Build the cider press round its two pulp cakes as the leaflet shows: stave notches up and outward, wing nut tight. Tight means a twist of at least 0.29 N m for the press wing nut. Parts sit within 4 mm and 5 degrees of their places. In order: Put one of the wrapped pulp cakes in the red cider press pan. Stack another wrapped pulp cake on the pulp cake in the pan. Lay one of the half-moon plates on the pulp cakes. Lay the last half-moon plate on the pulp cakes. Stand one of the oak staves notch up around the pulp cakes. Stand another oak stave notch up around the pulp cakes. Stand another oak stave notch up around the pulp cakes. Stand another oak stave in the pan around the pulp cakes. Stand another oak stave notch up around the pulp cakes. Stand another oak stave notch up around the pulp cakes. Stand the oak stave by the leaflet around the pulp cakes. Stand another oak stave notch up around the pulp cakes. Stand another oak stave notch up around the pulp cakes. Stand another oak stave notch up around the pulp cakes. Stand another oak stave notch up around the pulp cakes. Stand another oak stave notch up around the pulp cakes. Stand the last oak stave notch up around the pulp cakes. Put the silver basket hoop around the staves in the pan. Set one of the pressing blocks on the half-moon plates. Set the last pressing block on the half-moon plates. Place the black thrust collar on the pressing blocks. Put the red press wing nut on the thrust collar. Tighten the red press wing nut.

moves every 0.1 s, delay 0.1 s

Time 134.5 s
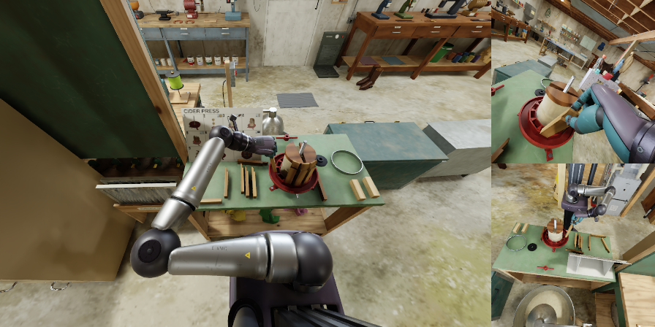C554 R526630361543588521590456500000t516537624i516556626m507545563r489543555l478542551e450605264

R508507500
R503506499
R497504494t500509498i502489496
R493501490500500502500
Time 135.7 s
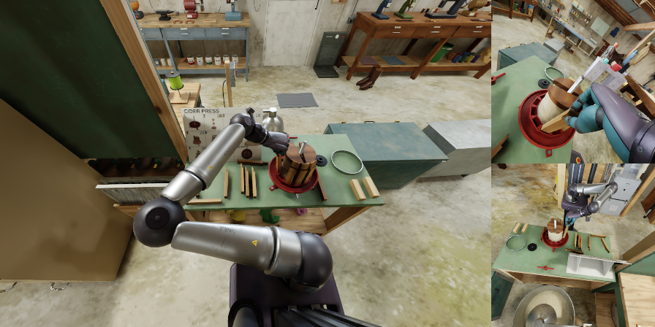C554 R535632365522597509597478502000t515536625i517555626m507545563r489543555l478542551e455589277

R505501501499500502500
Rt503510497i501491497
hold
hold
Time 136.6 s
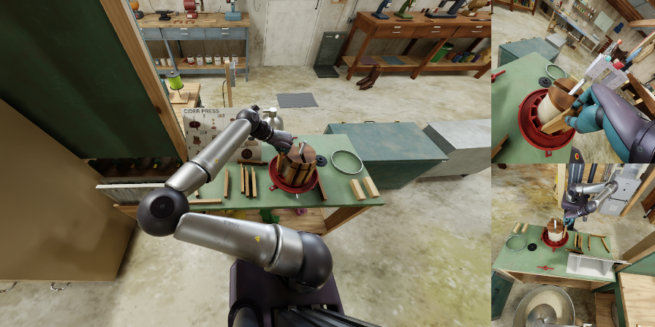C554 R537632365519598507598481503000t516536625i517555626m507545563r489543555l478542551e457584281

R479500488508502489500
R476502486509503488500
R476503486510503488500
R477504487510503488500
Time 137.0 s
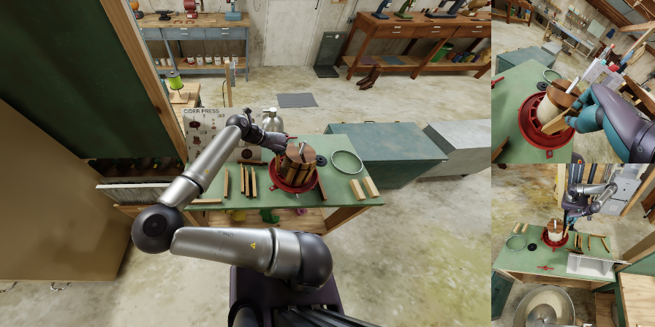C554 R531631363530594515595470498000t516536625i517555626m507545563r489543555l478542551e452596271

R484502490507502491500
hold
hold
hold
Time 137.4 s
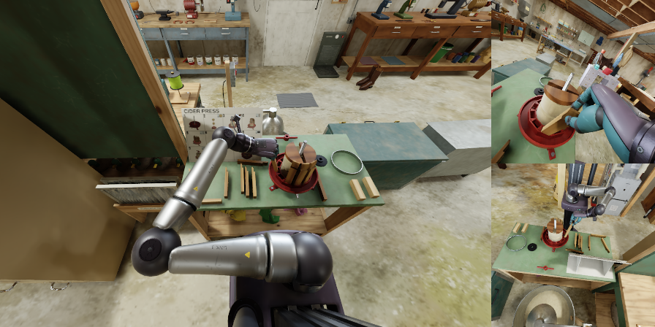C554 R526631360539589521592461494000t516536625i517555626m507545563r489543555l478542551e450604265

hold
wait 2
R504501501500497498500
R507502502500494497500
R508504503500494497500
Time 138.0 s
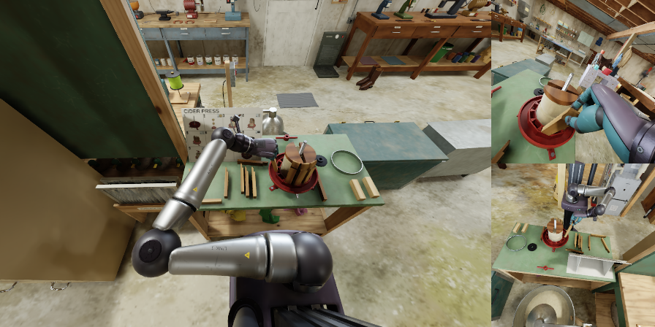C554 R527632360540589522592460495000t516536625i517555626m507545563r489543555l478542551e450605265

R508506502
R506506501
R503506499
R497503494
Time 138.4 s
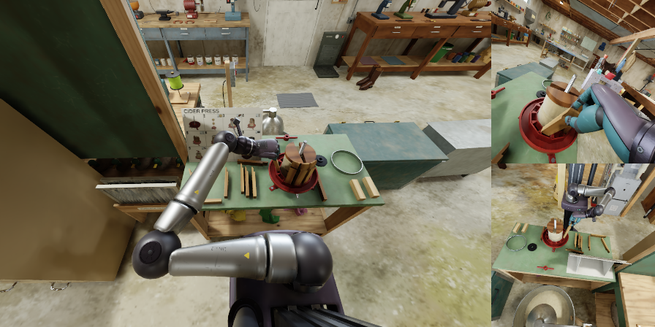C554 R529633361541588523591458499000t516536625i517555626m507545563r489543555l478542551e450606265

R493501490500500502500
R499498494497500507500
R510496502494501512500
R520496511492502515500
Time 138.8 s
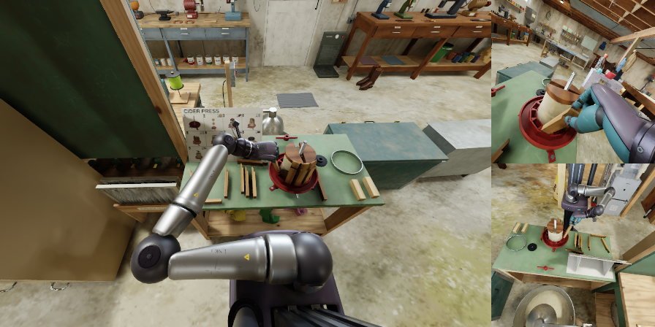C554 R527634359538590522592461499000t516536625i517555626m507545563r489543555l478542551e451602264

R525498515491502516500
R527500516491501516500
R527501514492501515500
R521501510
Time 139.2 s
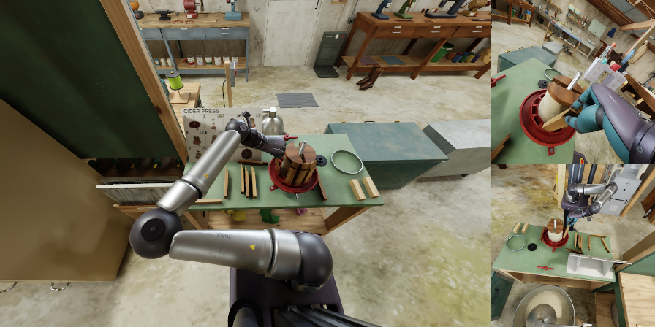C554 R534634363522597512597478500000t516536625i517555626m507545563r489543555l478542551e456587278

R512501505497500506500e508489517
R505500501499500502500e502499506
hold
hold
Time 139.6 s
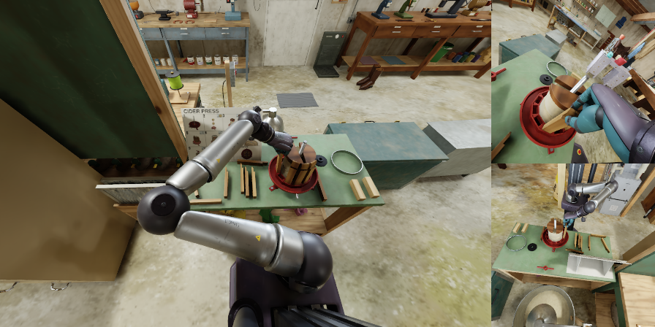C554 R537634365515598508599484501000t516536625i517555626m507545563r489543555l478542551e457584282

hold
hold
R508500502499500503500
R514500504497500505500t502508498i501493498
R515500504497500505500t501503499i500498499
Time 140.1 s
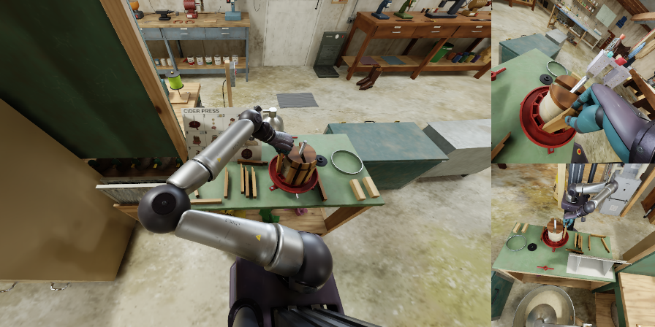C554 R539634366513599507599486501000t516536625i517556626m507545563r489543555l478542551e459582284

Rt500499500i500501500
R504500500t500497500i500503500
R501500499500500501500t500495500i500505500
Rt500495499i499506499m500498503r500498504l500498504
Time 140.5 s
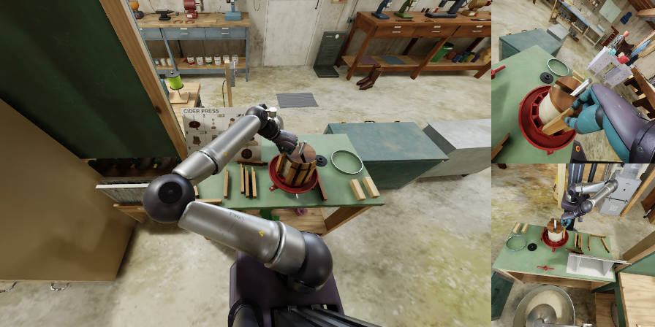C554 R541635367511599505599489501004t516533625i517558626m507545563r489543555l478542551e460580286

Rt500498499i499504499m500497505l500499503
R502499499t499500500m500500506r500498507l501498506
Rt499501500m500500504r500500504l501500503
Rr500500503l500500503
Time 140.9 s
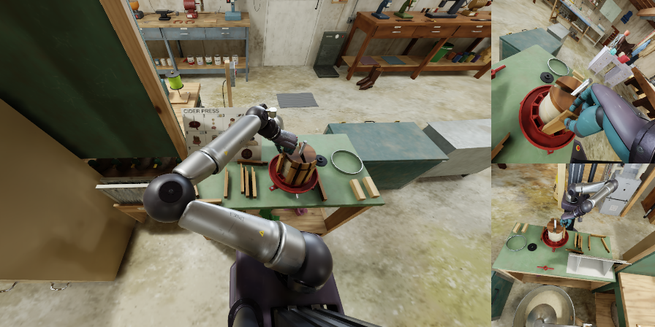C554 R541635367510599505599490501007t515531625i516563625m507544569r490541562l478540556e461579287

Rm499500502r500500502l500500502
Rm499500502r500500502
Ri500499500r500500502
Rm500500502r500500502l501500501
Rm500500502
R501496499m500500502r500499501
R501489499m500500502l500499501
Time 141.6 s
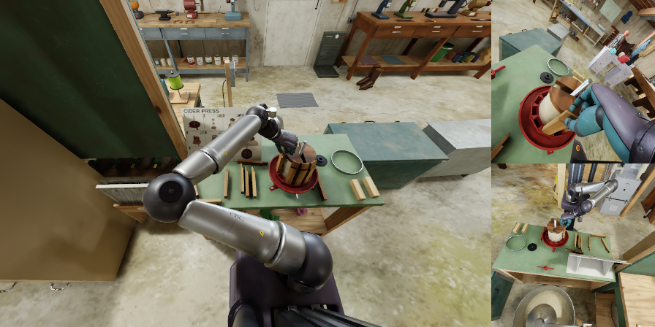C554 R541634367510599505599490501006t515532624i516562625m506543572r490541565l479540559e461579287

R499479499500499500500m500500502
R495469497500496500500
R483473493500491501500
R464489486500483501500
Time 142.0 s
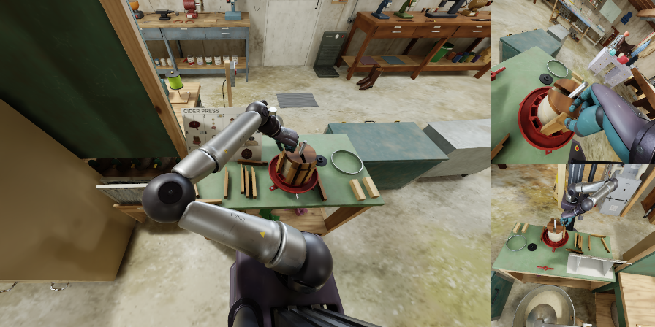C554 R540628366510599505599490503006t515532624i516562625m506543574r490540566l478539560e461576283

R458503484499482501500e498486450
R468508487e508475460
Re521462478
Re530455489
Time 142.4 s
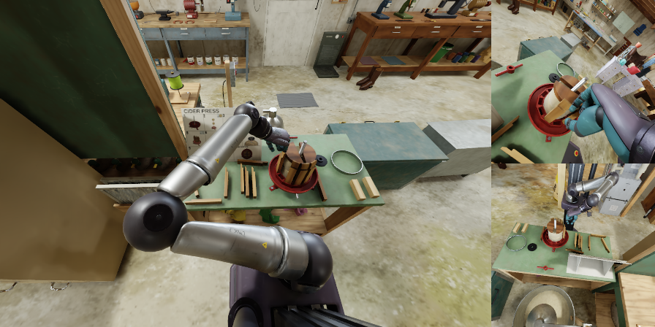C554 R529628363509599506598490520006t515532624i516562625m506543574r490540566l478539560e463569271

R500500500500499501500e535454494
Re537456497
Re539458499
Re541460502
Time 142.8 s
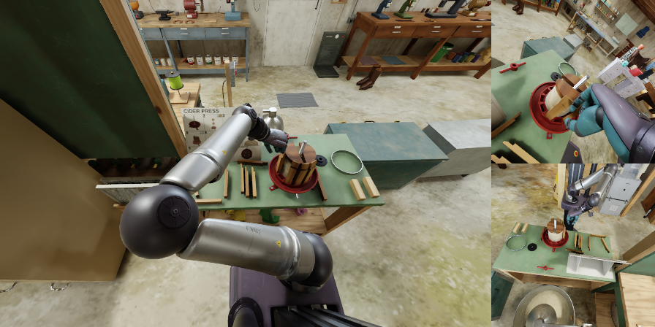C554 R528628362508600506597491521006t515532624i516562625m506543574r490540566l478539560e474555269

R501500499e543463503
Re544466505
Re544470507
Re544473508
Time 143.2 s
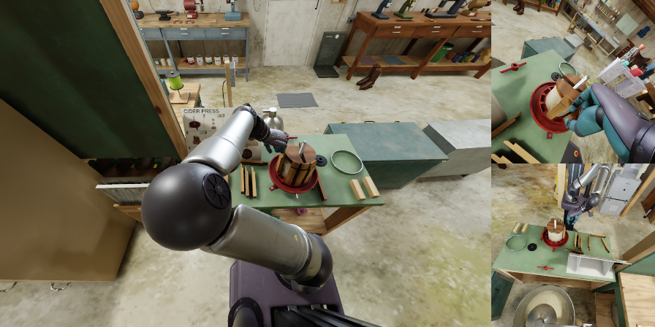C554 R528628362508600506597491521006t515532624i516562625m506543574r490540566l478539560e485546270

Re544476510
Re543479510
R490504496500495500500t500499500i499502500e536484505
R470514489500486500500e523489496
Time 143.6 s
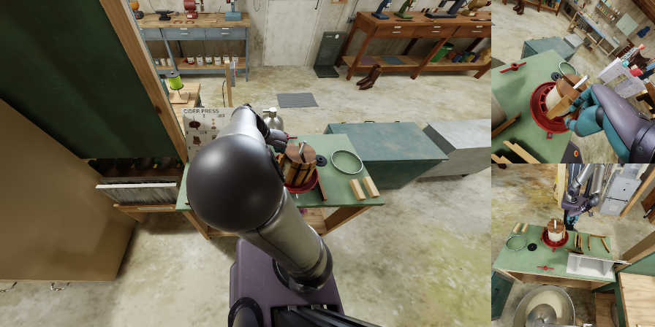C554 R528628362508600506597491521006t515532624i516562625m506543574r490540566l478539560e501536273

R450524482499478501500e510495488
R438530477499473501500
R434532476498472502500
R434533476498472502500
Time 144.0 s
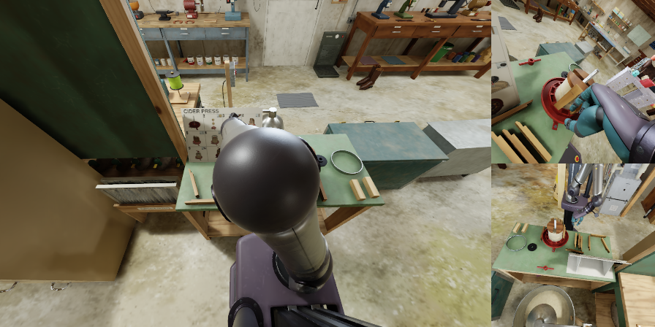C554 R513635358506600507590492542008t515531624i515563625m506543574r490540566l478539560e503535269

R433533476498472502500
R434533476498471501500
R433533477498471501500
R433533477498471501500
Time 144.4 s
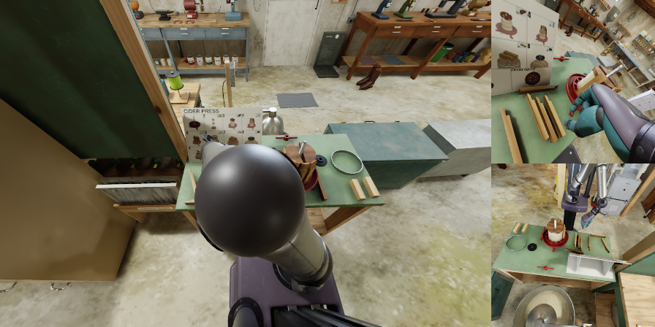C554 R491646350503600506573494568008t515531624i515563625m506543574r490540566l478539560e498537266

R433533477498471501500
R433533476498471501500
R433533476497471501500
R433533477497471501500
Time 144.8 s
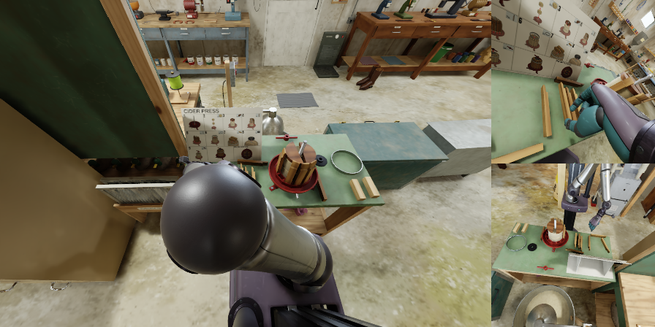C554 R470657343501600504548496588008t515531624i515563625m506543574r490540566l478539560e489542264

R433533477497471501500
R433533477498471501500
R436531478498473500500
R442528480498476500500
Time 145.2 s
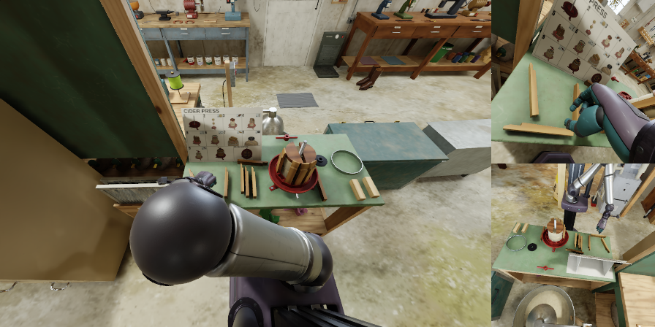C554 R451666337500600502522498598008t515531624i515563625m506543574r490540566l478539560e482547263

R452523483499481500500
R464518487499487501500
R477511491500492501500
R488506495
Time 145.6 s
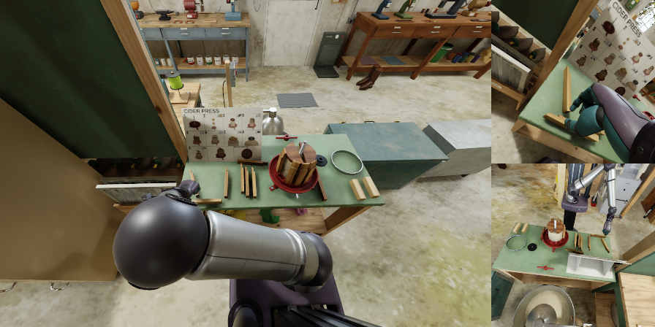C554 R433675330500600500498500600008t515531624i515563625m506543574r490540566l478539560e474555262

R496502498
hold
hold
hold
hold
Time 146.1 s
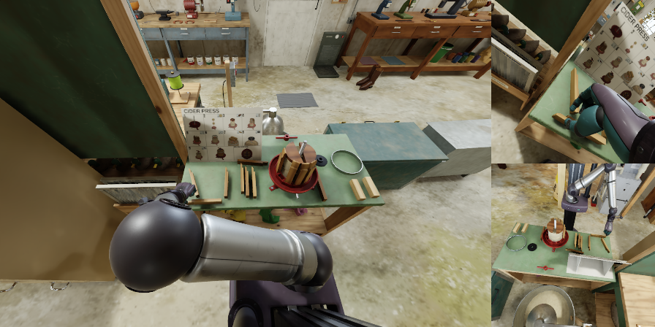C554 R431676330500600500496500600008t515531624i515563625m506543574r490540566l478539560e473556261

hold
R500506501500501500500
R500514501
R499523501
R499527501
R500524500
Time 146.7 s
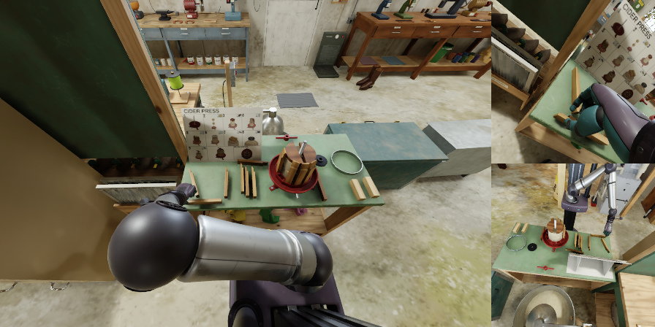C554 R430681330500600500496500600008t515531624i515563625m506543574r490540566l478539560e469560261

R501518500t500506500i500496500
R501511500
R501506500
Rt500505500i500496500
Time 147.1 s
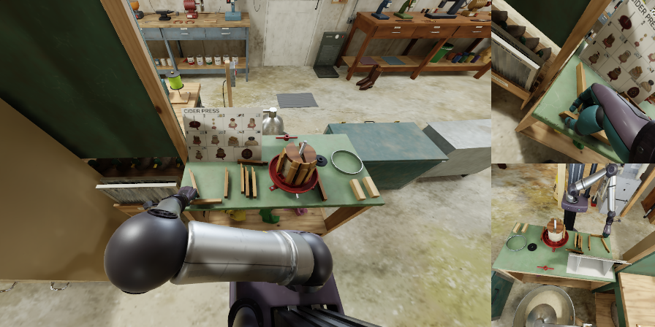C554 R430687330500600500497500600001t515535625i516560625m506543574r490540566l478539560e466564261

Rt500505500i500496500
Rt500501500i500496500
Rt501504499i501497499
Rt501508497i501493497m500500498r500500498l501501498
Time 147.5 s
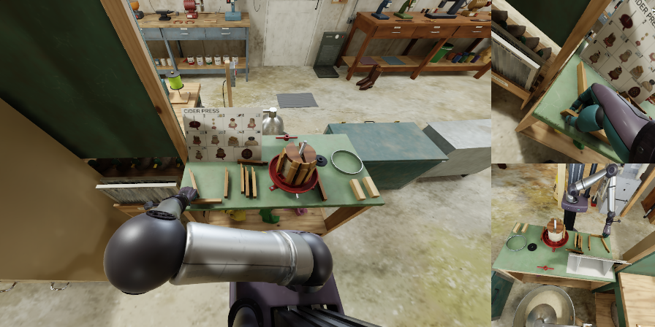C554 R430687330500600500496500600000t515537625i516558626m506543574r490540566l478539560e466564261

Rt501513495i502490496m500500497r500500497
R501497500t501511496m500500497l501501497
R501492500m500500497r500500497
R502484500t501509497i501491497m500500497r500500497l501500498
R503476499m500500497l500500498
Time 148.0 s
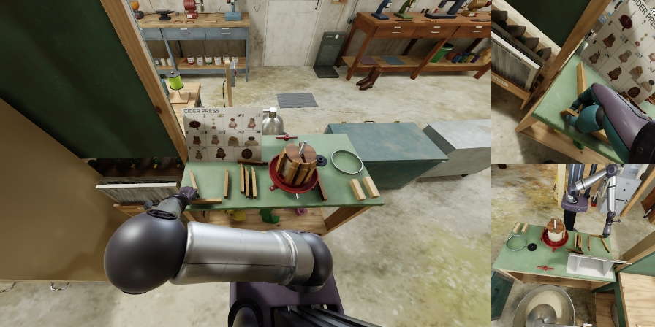C554 R430685330500600500496500600000t515539624i516558625m506544570r490540562l479540556e467563261

R507466499m500500497r500500497l500500498
R511457500m500500497l500500498e530466507
R519450500t501509497m500500497r500501497l500501498
R529444501m500500497l500501498
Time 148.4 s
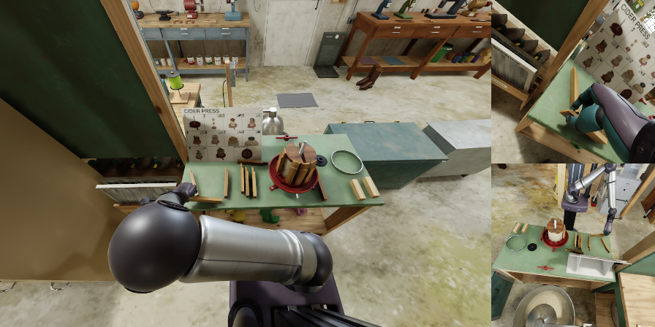C554 R433674330500600500496500600000t515538624i516558625m506544567r490540559l478540553e476553262

R540442501m500500497r500501498l500501498
R550442501
R552440502499497499500
R548437505497493498500i501492497m500501499r500501499l500501499
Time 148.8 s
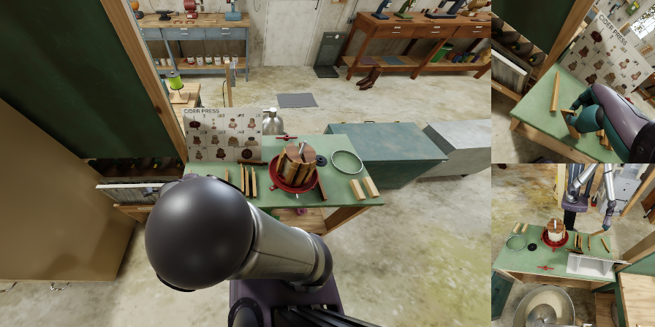C554 R446655331500600500496500600000t515538624i516558625m506544564r490541557l478541552e495539262

R543435511495487497500
R542436520494482497500
R544439528494478496500t500508498r500502499
R546442533494476495500
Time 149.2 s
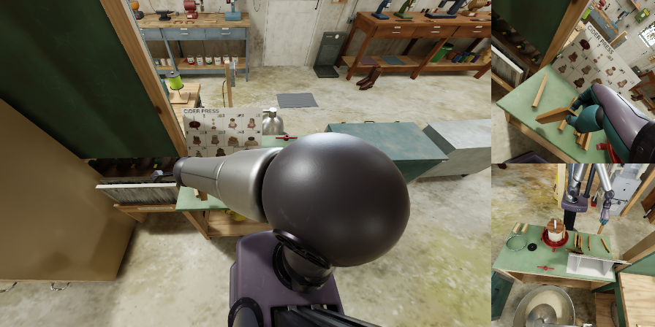C554 R460635336503600495480506598000t515539624i516558625m506545563r490542556l478542551e521530266

R548446536494476495500
R550451538495475494500
R554459542495475494500
R558470545496475494500
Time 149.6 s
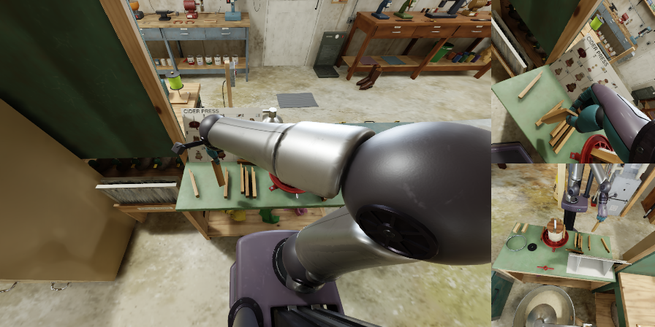C554 R473621346510599491459513590000t514538625i516558625m506545563r490543556l478542551e532528265

R561483547496475494500t502509497i501492498
R562495547496475494500
R562505547497476494500
R560511545498477494500
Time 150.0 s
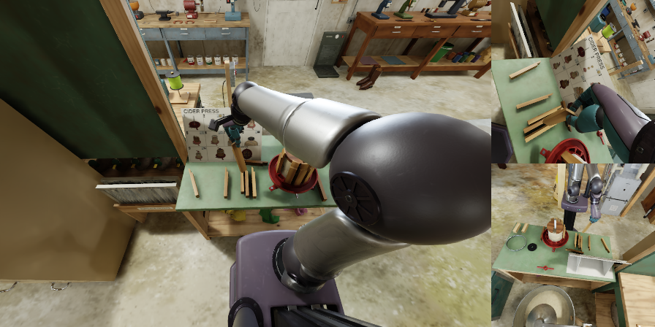C554 R492616361520597490438521576000t515538624i516558625m506545563r490543556l478542551e530529268

R556515541499478494500
R551517536499480494500e481511542
R546518530499482494500e485511539
R541518524499485495500
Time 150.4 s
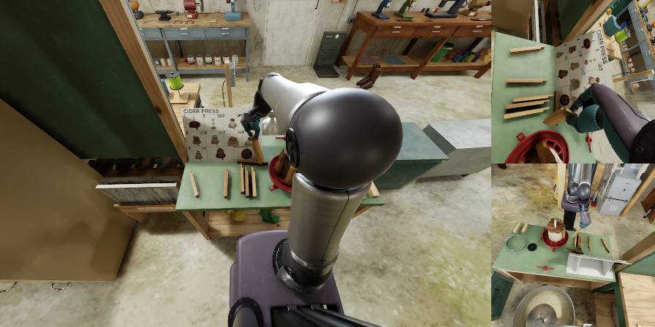C554 R511621375529595493423528557000t515538624i516558625m506545563r490543556l478542551e521532284

R535517516500488496500
R530517509
R524515503
R517513500
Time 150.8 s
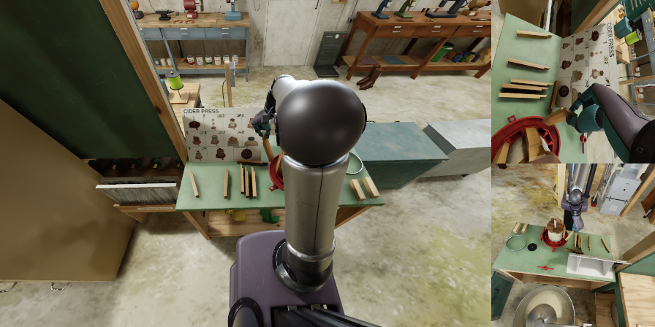C554 R521627380533594496418530549000t515538624i516558625m506545563r490543556l478542551e521534291

R511509498
hold
hold
R502499499
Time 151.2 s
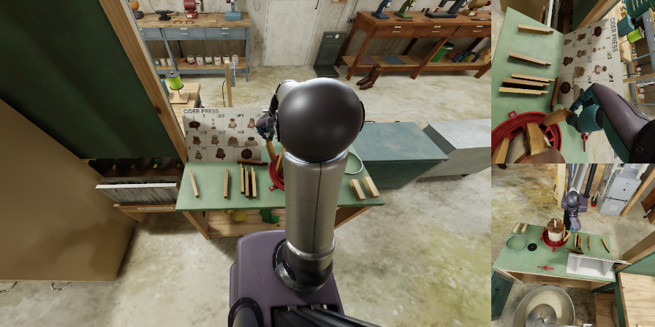C554 R524629380533594497418530549000t515538624i516558625m506545563r490543556l478542551e521535292

hold
hold
hold
hold
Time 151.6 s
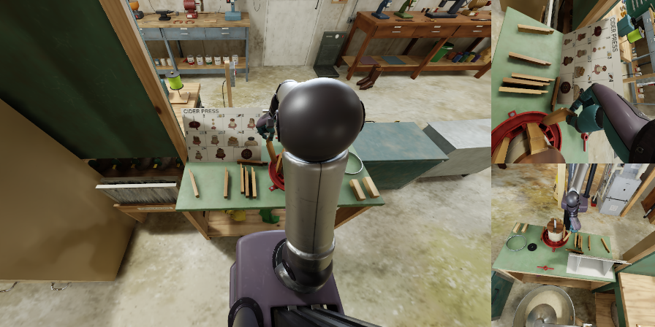C554 R524629380533594497418530549000t515538624i516558625m506545563r490543556l478542551e521535292

R509502496501499498500
R516505494501497496500
R518507494501497496500
R514508495501498497500
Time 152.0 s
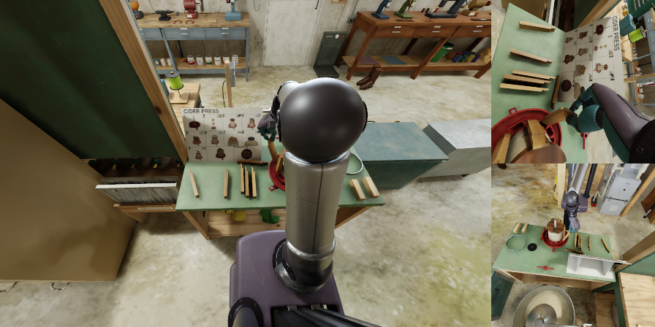C554 R527630379535594498418532548000t515538624i516558625m506545563r490543556l478542551e522534292

R508507497
R502506498
R494503497
R489501495500500502500
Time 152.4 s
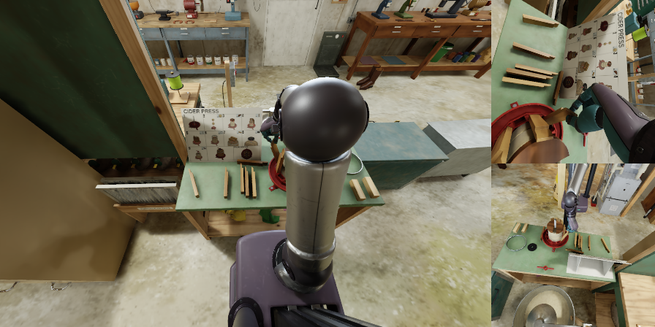C554 R529632379537593499418533547000t515538624i516558625m506545563r490543556l478542551e522534292

R497498495501501507500
R511496497501502513500
R525497499501502517500
R531499500500502519500
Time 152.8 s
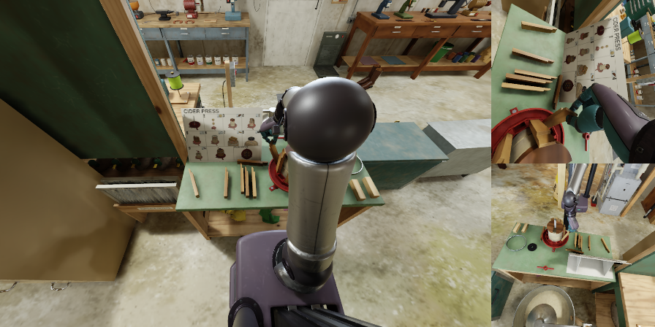C554 R529632378530595499416526548000t515539624i516558626m506545563r490543556l478542551e524534291

R533501500500501519500
R532501500500501517500
R524501499501501512500
hold
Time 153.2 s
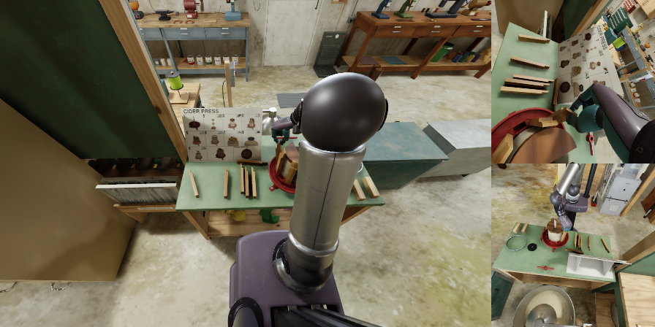C554 R538633378510599498414510549000t515539624i516558626m506545563r490543556l478542551e530535296

R505500499500500503500
hold
R501499499
hold
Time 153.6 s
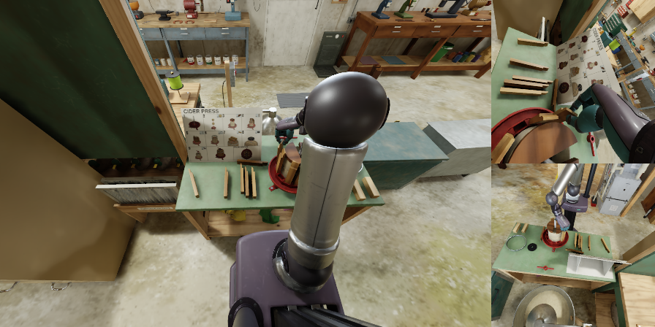C554 R540633378506600498413506549000t515539624i516558626m506545563r490543556l478542551e532536298

hold
hold
hold
R500500498
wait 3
R508503498500500503500e501503507
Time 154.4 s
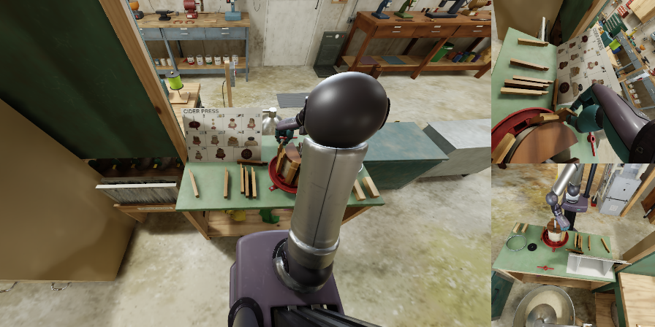C554 R539633378506600498413506549000t515539624i516558626m506545563r490543556l478542551e532536298

R514505498501500506500t501506498i501493498e505505511
R515506498t500502499i500498499
R510505498t500499500i500501500
R504503498500500502500t500497500i499504500
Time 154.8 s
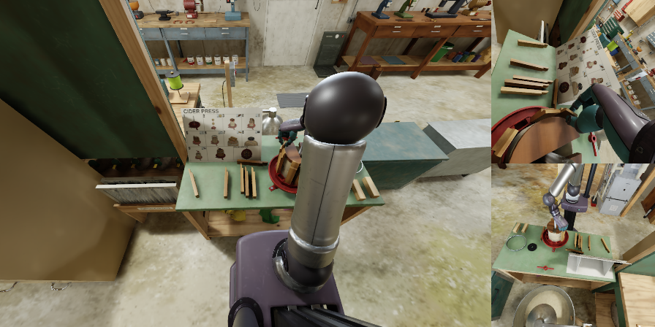C554 R543635377501600499413501550000t515537625i516559625m506545563r490543556l478542551e533537301

Rt500496500i499505500
R500500499
Rt500496500i500501500m500500502r500499502l500499501
Ri500499500
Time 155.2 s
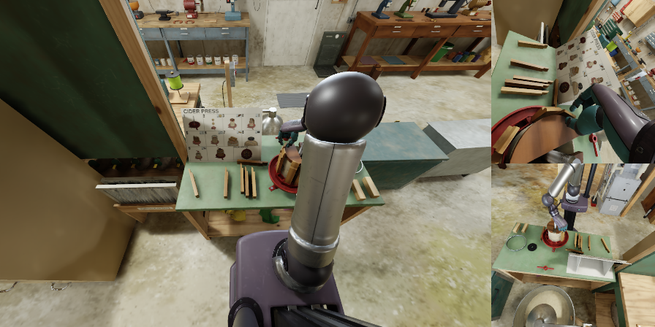C554 R543635377500600499413501549005t515534624i515563625m506545563r490543556l478542551e533537302

Rm500499504r500500503l500500502
R501496499m500499505r500500504l500500503
R501489499m500501504r500499504l500499504
R501479499500501499500m500501504r500499504l501498505
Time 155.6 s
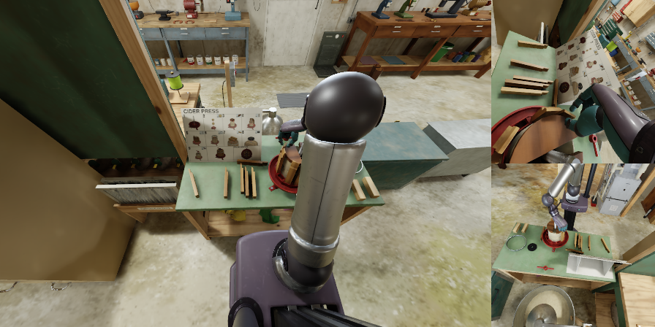C554 R543635377500600499413501549006t515532624i515562626m507544568r490543560l478541554e533537301

R500468500500501496500m500501503l501499503
R504469502499501491500r500500502
R510481505498502485500m500500502r500500502l500500502
R516498507497502480500t501488500i500512500
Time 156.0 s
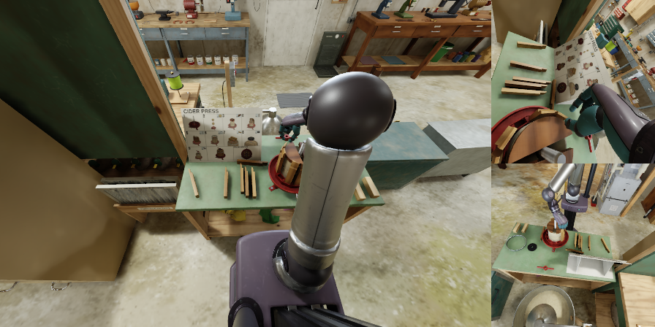C554 R544626378506600498414506550006t515532624i515562625m507545571r490542563l478540557e533535297

R518510510496503477500
R519515509497503479500m499499501r500499501l501499501
R518515508498502484500t500496500
R515512505499501491500m500499501
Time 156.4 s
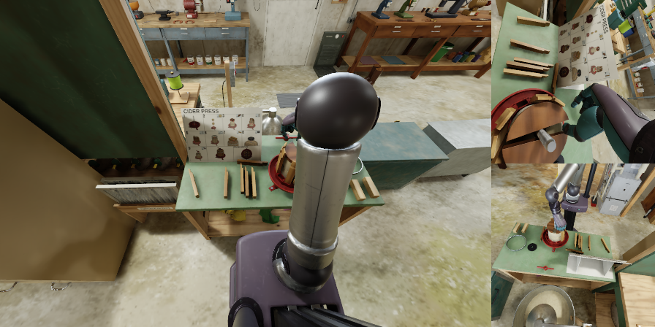C554 R551629381530595494420529552023t515520624i515574626m506544573r490541565l479539560e528536299

Rm500500501r500499501
R504503501500500498500m500500501
hold
hold
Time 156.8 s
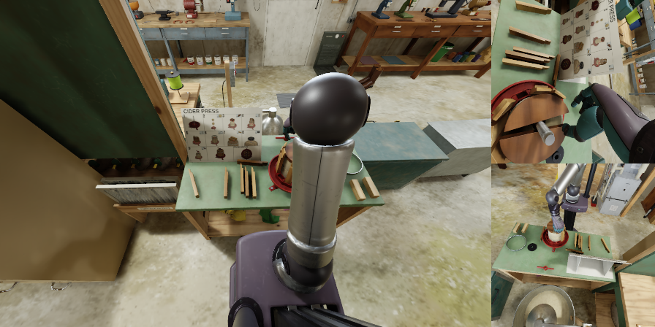C554 R553631382534594493421532552024t515520625i515574626m506544574r490540566l479539560e528537300

hold
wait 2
R501506499
R502513499500500501500
R502517499
